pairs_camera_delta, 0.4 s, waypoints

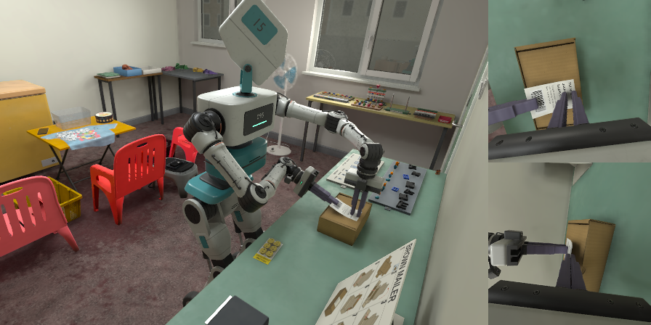R 365 162 1189, 76 57 -32, -32 74 59, 0. L 435 194 1147, -5 90 43, 81 29 -50, 12. Base. Camera 1520, 5 -90 -44

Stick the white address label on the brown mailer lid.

R: position x=+0 y=+0 z=+0 rotation rx=-0.1 ry=+0.0 rz=+0.4 grip=+13 | L: position x=+0 y=+8 z=+5 rotation rx=-0.1 ry=+0.0 rz=-0.1 | base forward=+0 left=+0 turn_left=+0.0
